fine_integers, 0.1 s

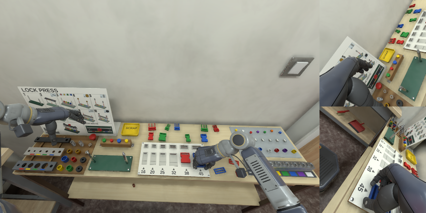R 385 -177 826, -1 0 -100, -2 100 0, 18, tips 18 24 124, 16 70 126, 7 43 74, -10 40 66, -21 39 59. L 407 366 1045, 0 0 -100, -87 50 0, 96, tips 15 12 123, 21 -106 124, 4 -106 125, -13 -107 122, -28 -104 102. Base. Camera 114 4 1481, 71 3 -70, 5 -100 0
38464,-17694,82577,247,-31345,30,1802,1753,2350,12441,1582,6997,12581,658,4308,7429,-980,3986,6589,-2125,3906,5926,40750,36629,104465,15732,-27178,50,9600,1506,1198,12309,2109,-10566,12423,400,-10619,12530,-1254,-10691,12154,-2814,-10437,10222,0,0,0

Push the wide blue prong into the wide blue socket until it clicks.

39613,-17823,82615,155,-31439,20,1822,1532,2322,12422,1493,7048,12530,654,4317,7450,-982,3986,6600,-2113,3913,5898,40749,36629,104462,15730,-27173,42,9600,1506,1198,12309,2109,-10565,12424,400,-10619,12530,-1254,-10691,12154,-2814,-10437,10222,-20,16,0
